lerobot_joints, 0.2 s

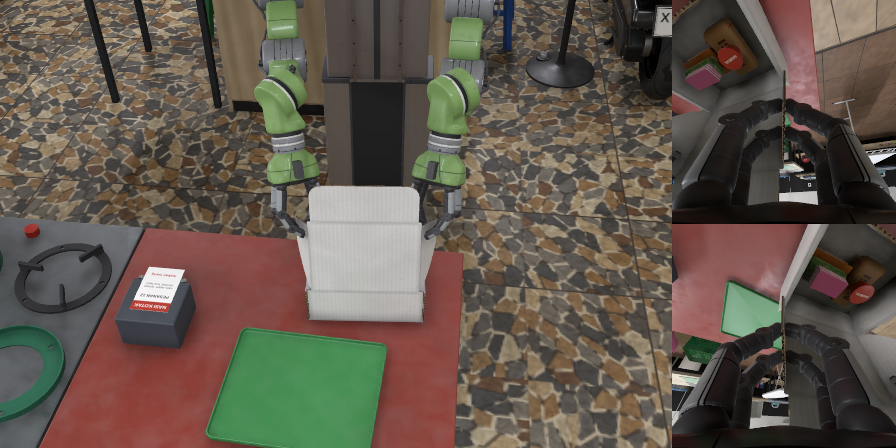R joints -8 -28 65 79 39 -107 -73, 535 -117 200, 46 14 -88, -41 91 -6, 0, tips 19 -6 145, 18 6 145, -18 6 146, -18 -6 145. L joints -7 -14 40 98 145 118 34, 533 120 202, 46 -14 -88, 40 91 7, 0, tips 18 5 146, 18 -7 146, -18 -6 145, -18 6 145. Torso joints 842. Base. Camera 1581 70 1179, -73 -9 -68, -8 100 -4
{"right_j1.pos": -7.6, "right_j2.pos": -27.9, "right_j3.pos": 65.3, "right_j4.pos": 79.1, "right_j5.pos": 38.7, "right_j6.pos": -106.9, "right_j7.pos": -72.5, "right_grip.pos": 0, "right_thumb_x.pos": 18.6, "right_thumb_y.pos": -6.1, "right_thumb_z.pos": 145.4, "right_index_x.pos": 18.4, "right_index_y.pos": 5.9, "right_index_z.pos": 145.1, "right_middle_x.pos": -18.4, "right_middle_y.pos": 6.1, "right_middle_z.pos": 145.8, "right_ring_x.pos": -18.4, "right_ring_y.pos": -6.1, "right_ring_z.pos": 145.1, "left_j1.pos": -7.3, "left_j2.pos": -14.0, "left_j3.pos": 40.5, "left_j4.pos": 98.0, "left_j5.pos": 144.6, "left_j6.pos": 118.3, "left_j7.pos": 34.2, "left_grip.pos": 0, "left_thumb_x.pos": 18.5, "left_thumb_y.pos": 5.4, "left_thumb_z.pos": 145.5, "left_index_x.pos": 18.4, "left_index_y.pos": -6.6, "left_index_z.pos": 145.6, "left_middle_x.pos": -18.4, "left_middle_y.pos": -6.4, "left_middle_z.pos": 145.5, "left_ring_x.pos": -18.4, "left_ring_y.pos": 5.8, "left_ring_z.pos": 145.4, "t1.pos": 842.0, "forward.pos": 0.0, "left.pos": 0.0, "turn_left.pos": 0.0}

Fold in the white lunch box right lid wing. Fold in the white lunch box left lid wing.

{"right_j1.pos": -11.2, "right_j2.pos": -31.2, "right_j3.pos": 64.6, "right_j4.pos": 82.4, "right_j5.pos": 31.4, "right_j6.pos": -102.2, "right_j7.pos": -62.9, "right_grip.pos": 0, "right_thumb_x.pos": 18.6, "right_thumb_y.pos": 21.3, "right_thumb_z.pos": 127.4, "right_index_x.pos": 18.4, "right_index_y.pos": -31.9, "right_index_z.pos": 116.6, "right_middle_x.pos": -18.4, "right_middle_y.pos": -32.8, "right_middle_z.pos": 115.9, "right_ring_x.pos": -18.4, "right_ring_y.pos": 30.0, "right_ring_z.pos": 118.0, "left_j1.pos": -11.1, "left_j2.pos": -16.2, "left_j3.pos": 37.9, "left_j4.pos": 102.4, "left_j5.pos": 142.2, "left_j6.pos": 113.3, "left_j7.pos": 48.2, "left_grip.pos": 0, "left_thumb_x.pos": 18.5, "left_thumb_y.pos": -21.5, "left_thumb_z.pos": 127.7, "left_index_x.pos": 18.4, "left_index_y.pos": 31.9, "left_index_z.pos": 116.0, "left_middle_x.pos": -18.4, "left_middle_y.pos": 31.6, "left_middle_z.pos": 116.6, "left_ring_x.pos": -18.4, "left_ring_y.pos": -31.9, "left_ring_z.pos": 117.3, "t1.pos": 842.0, "forward.pos": -0.1, "left.pos": 0.1, "turn_left.pos": 0.0}
